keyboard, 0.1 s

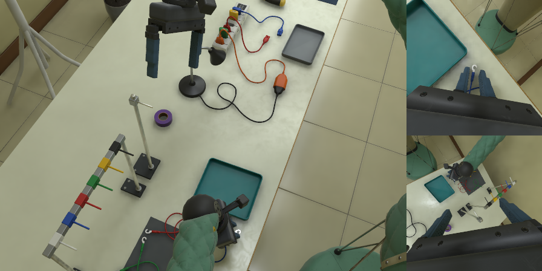R -59 602 527, -11 83 -54, -63 -48 -61, 110. L 81 1053 335, 41 91 9, 24 -1 -97, 22. Camera 1079, 0 86 52, 100 0 0

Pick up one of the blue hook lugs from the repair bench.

L> f3
